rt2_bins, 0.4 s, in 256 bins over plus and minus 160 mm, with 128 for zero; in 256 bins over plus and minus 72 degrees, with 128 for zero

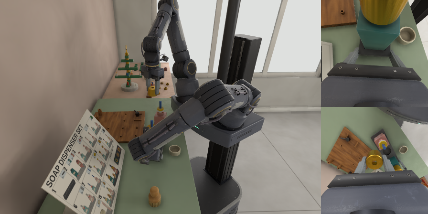R 321 -127 251, 0 -1 -100, -30 96 -1, 46. L 447 59 24, -45 -46 -76, -71 70 0, 88. Base. Camera 768 644 672, -47 -73 -50, -84 54 0

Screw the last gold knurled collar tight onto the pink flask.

0 110 147 102 128 128 146 173 128 128 128 128 128 128 68 128 128 128
